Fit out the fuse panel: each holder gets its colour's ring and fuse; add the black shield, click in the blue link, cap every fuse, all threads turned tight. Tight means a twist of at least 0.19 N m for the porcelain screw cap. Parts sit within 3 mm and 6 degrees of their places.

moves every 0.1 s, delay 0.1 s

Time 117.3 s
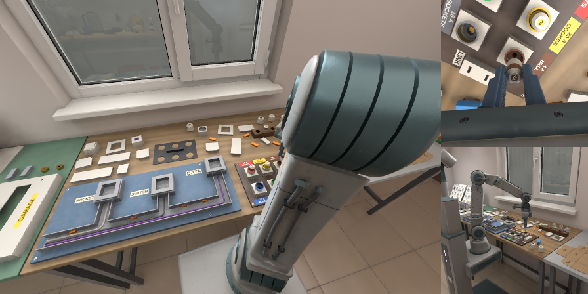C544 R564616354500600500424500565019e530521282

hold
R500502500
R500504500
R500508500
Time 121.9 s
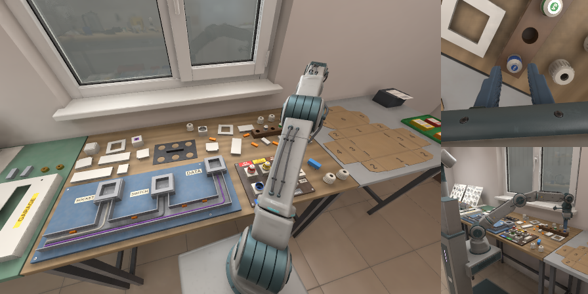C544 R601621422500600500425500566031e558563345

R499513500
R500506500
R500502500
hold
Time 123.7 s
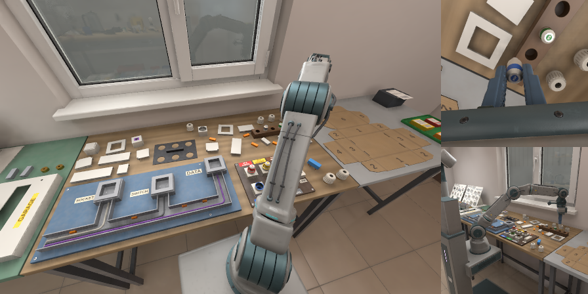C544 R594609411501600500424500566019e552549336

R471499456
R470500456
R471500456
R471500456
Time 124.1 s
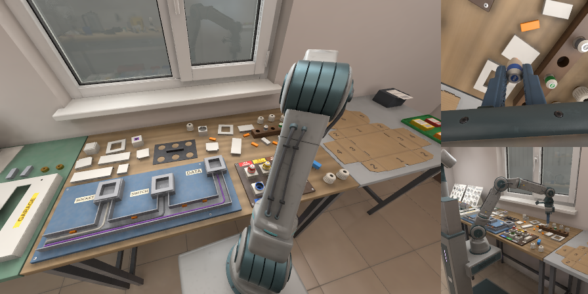C544 R581609392501600500424500565019e542533317

R471499456
R471499456
R471500456
R471500457
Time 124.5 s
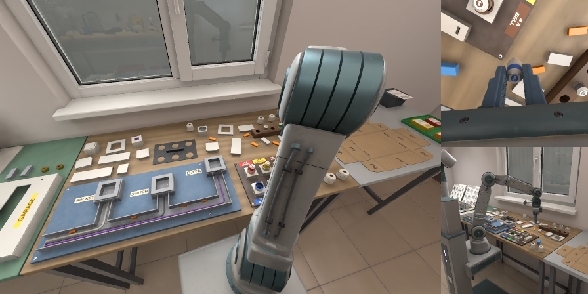C544 R568609373501600500424500565019e534524298

R471500457
R471499456
R471499456
R471500457
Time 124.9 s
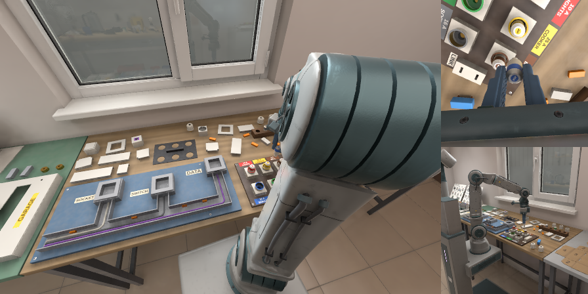C544 R555609354501600500424500565019e529521278

R471501457
R472502458
R475507462
R479511469
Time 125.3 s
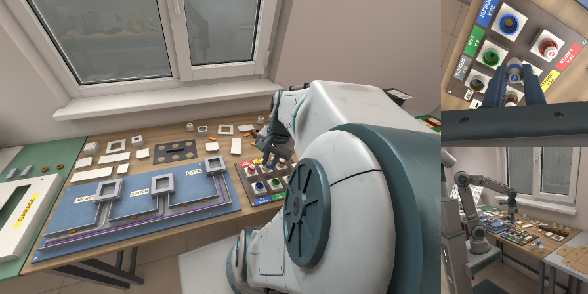C544 R542610336501600501424501565019e524522257

R487514480
R494515491
R498510498
hold
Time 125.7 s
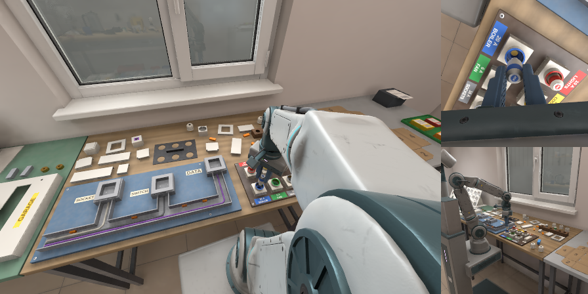C544 R537616328501600500424501565019e523524248

hold
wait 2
R500502500
R500504500
R500508500
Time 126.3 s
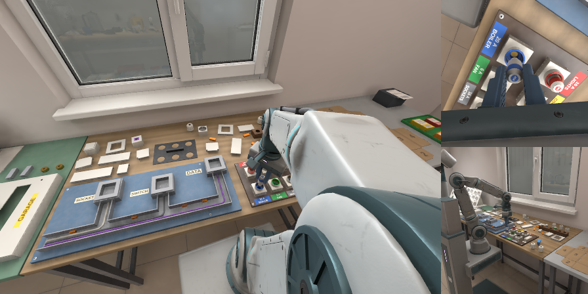C544 R537616328501600500424501565019e523524248

R500512500
R500514500
R500514500
R500516500
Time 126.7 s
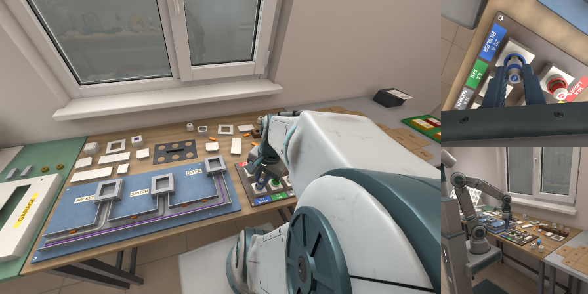C544 R537621328501600500424501565019e523523251

R500518500
R500514500
hold
R500507499
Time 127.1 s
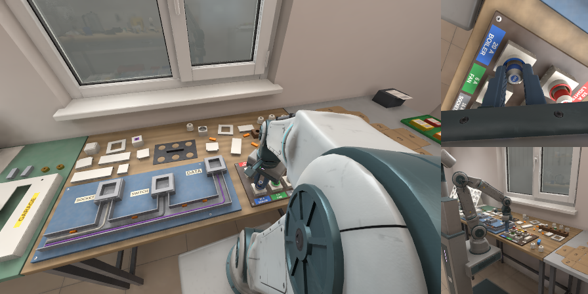C544 R537625329501600501424500565019e524523254

R500503499
R500502499
hold
hold
R500502499499500500512
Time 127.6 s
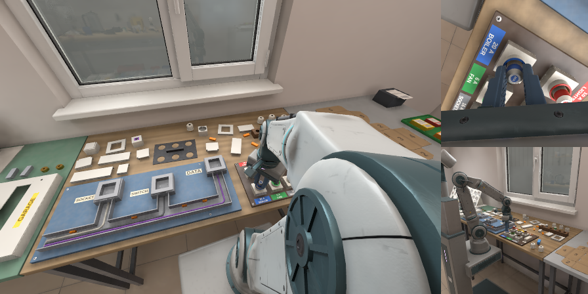C544 R537625328501600501424500565019e524523253

hold
hold
hold
R500495500
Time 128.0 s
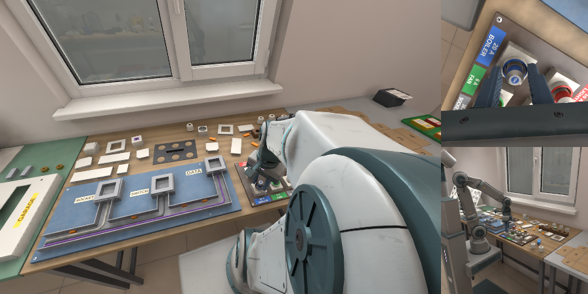C544 R537625328501600500424501565031e524523253

R500487501
R503484506
R507486515
R513490527
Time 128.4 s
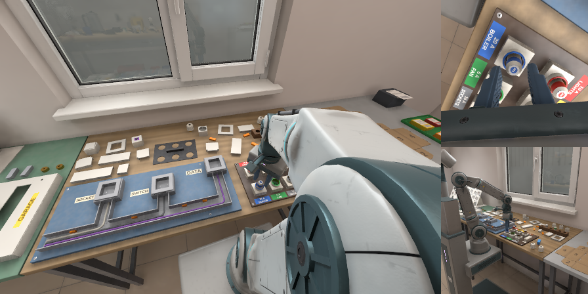C544 R538620330501600500424501565031e524523252

R518494538
R521497545
R522499547
R523500547
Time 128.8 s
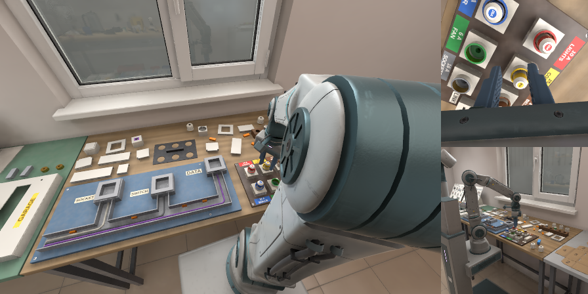C544 R546618347501600499424501565031e526521268

R523500547
R523500548
R522500547
R522501547
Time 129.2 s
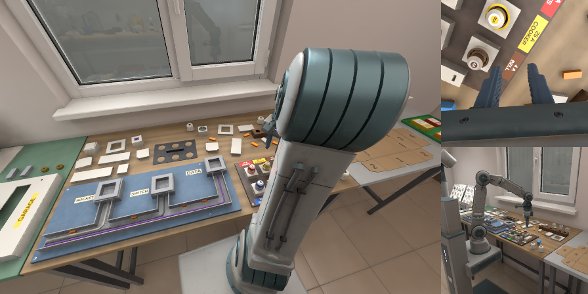C544 R556617367500600499424501565031e530522289

R523500547
R523500547
R523500547
R522500547
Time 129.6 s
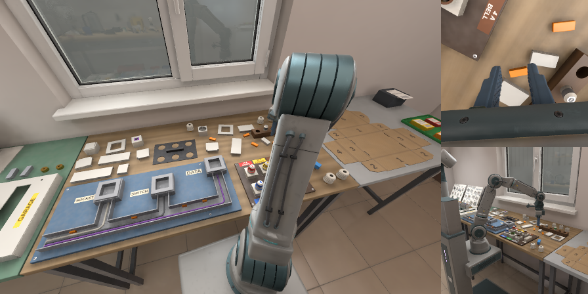C544 R566617388500600499424501565031e535528309

R522501547e518524539
R522501546
R521501543
R516502535
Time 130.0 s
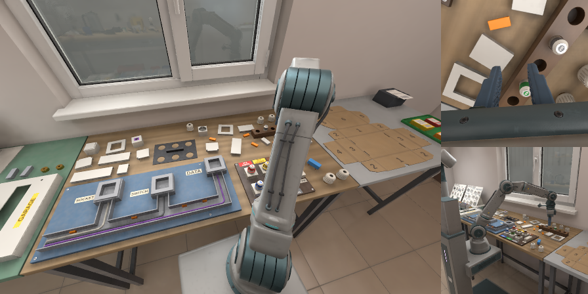C544 R576618408500600499424501565031e542539327

R511505525
R507505514
R503502506
hold
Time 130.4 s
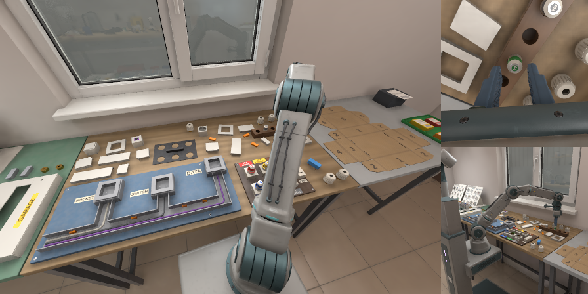C544 R581619417500600499424501565031e547548337

hold
hold
R500509500
R500518500
R500518500
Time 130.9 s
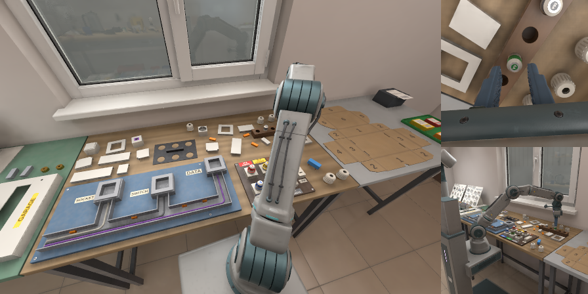C544 R581621417501600500424501565031e547549337

R500512499
R500506499
R500503500
hold
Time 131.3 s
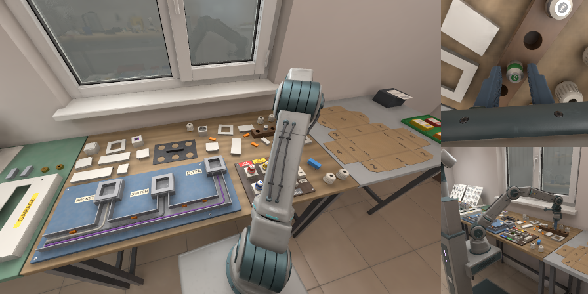C544 R581626417501600500424501565031e547550338

R500500500500499500469
hold
hold
hold
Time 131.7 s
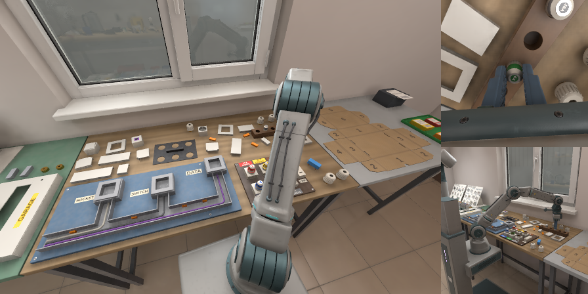C544 R581627417501600500424501565019e547550338

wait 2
R500490500
R500479499
R498469495
R496465489
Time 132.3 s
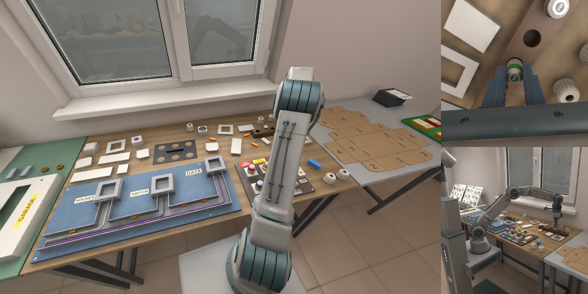C544 R581622417501600500424501565019e547549337

R492470475
R488479462
R485488454
R484494451
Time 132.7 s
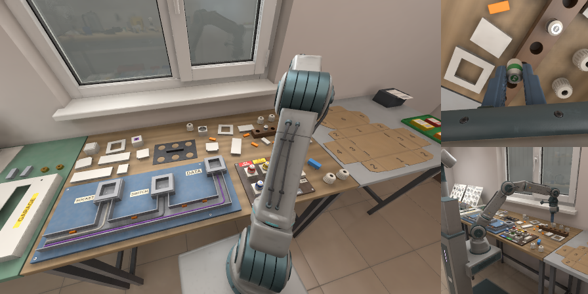C544 R577610407501600500424500565019e543539327

R485498451
R485499450
R484500450
R484500451
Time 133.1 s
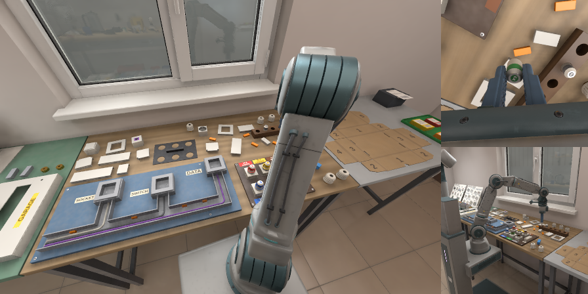C544 R571609386501600500424501565019e537528307

R484500451
R484500451
R484499450
R484499450
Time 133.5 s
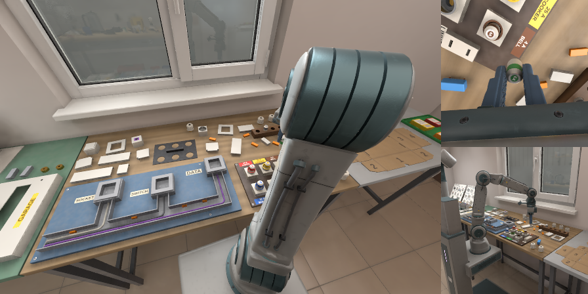C544 R563609364501600500424501565019e531522287

R485501451
R485503452
R487507457
R489511465
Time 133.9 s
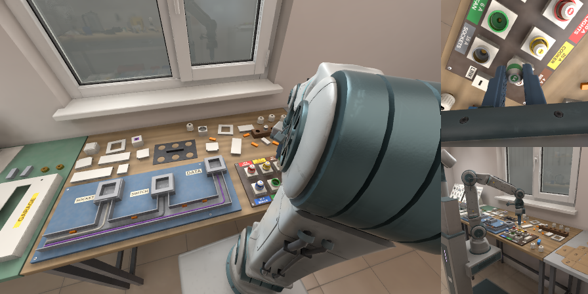C544 R556610343501600500424501565019e526521266

R493514479
R496514490
R499509497
R500503499
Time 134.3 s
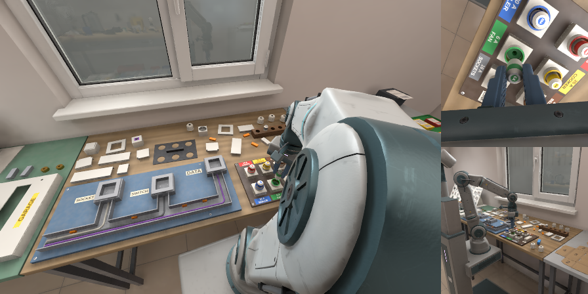C544 R553615332501600500424501565019e523522257

hold
hold
R500502501
R500505501
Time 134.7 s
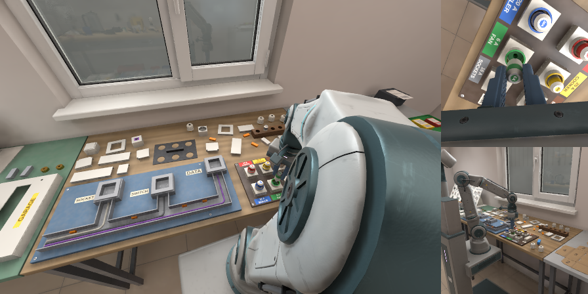C544 R553616332501600500424501565019e524522257

R500509500
R500511499
R500513500
R500514500
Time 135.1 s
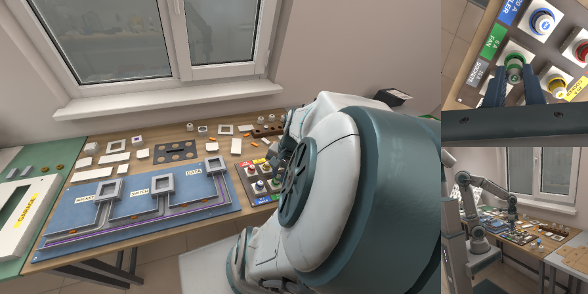C544 R553620332501600500424501565019e524522259

R500517500
R500518500
R500514500
hold
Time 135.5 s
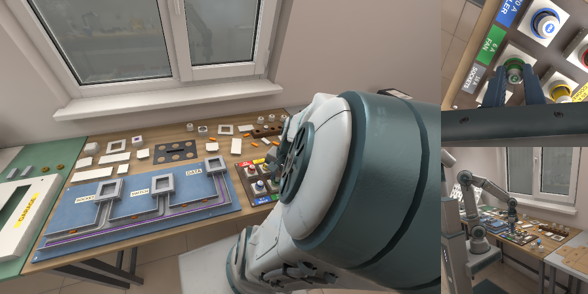C544 R553625333501600500424501565019e525521263

R500507499
R500503499
hold
R500502499
hold
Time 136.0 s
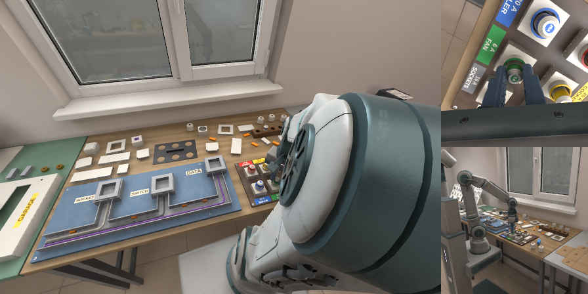C544 R553625332501600500424500565019e525521262

hold
R500502499500501500512
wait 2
R500500501
R500495501
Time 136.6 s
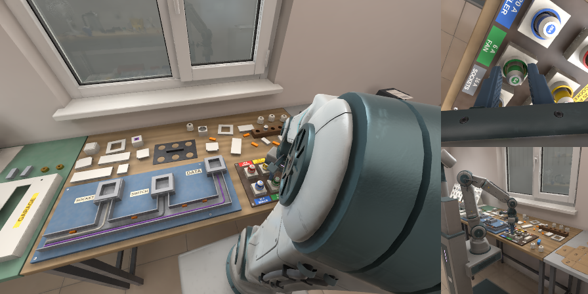C544 R553625332501600500424500565031e525521262

R500487501
R500483507
R501485519
R503490533
